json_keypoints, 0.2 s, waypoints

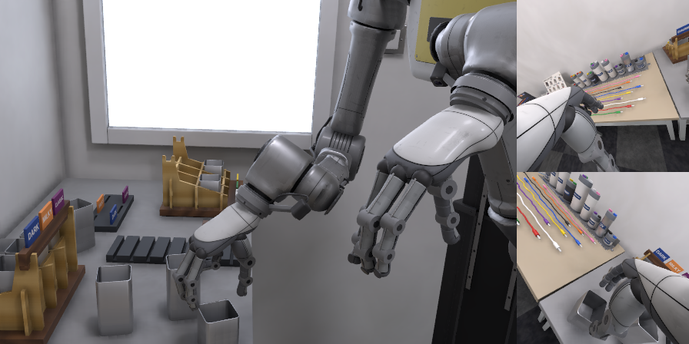R 494 -120 104, 0 0 -100, 99 -17 0, 67, tips 12 9 134, 25 93 136, 7 93 136, -11 43 71. L 445 200 322, 0 0 -100, -100 0 0, 104, tips 9 10 133, 25 -112 135, 6 -113 135, -11 -113 131. Base. Camera 852 540 560, -51 -80 -31, -85 53 4
{"right": {"points": [494.5, -119.6, 223.6, 451.2, -112.2, 103.7, 537.2, -127.0, 103.5], "thumb": [11.8, 9.3, 134.2], "index": [25.3, 92.7, 135.6], "middle": [7.2, 92.7, 135.6], "ring": [-10.8, 43.0, 70.9]}, "left": {"points": [445.0, 200.2, 442.0, 382.9, 200.2, 322.1, 506.6, 200.2, 321.9], "thumb": [8.8, 10.0, 133.1], "index": [24.9, -112.4, 134.9], "middle": [6.5, -112.6, 135.3], "ring": [-11.4, -113.2, 131.3]}, "base": [0.0, 0.0, 0.000]}

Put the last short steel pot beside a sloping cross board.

{"right": {"points": [494.0, -120.0, 202.8, 450.7, -112.5, 82.9, 536.7, -127.3, 82.7], "thumb": [11.9, 8.9, 134.4], "index": [25.3, 92.8, 135.6], "ring": [-10.8, 43.2, 70.6]}, "left": {"points": [445.1, 200.1, 441.9, 383.0, 200.3, 322.1, 506.7, 200.3, 321.8]}, "base": [-0.2, 0.0, 0.000]}
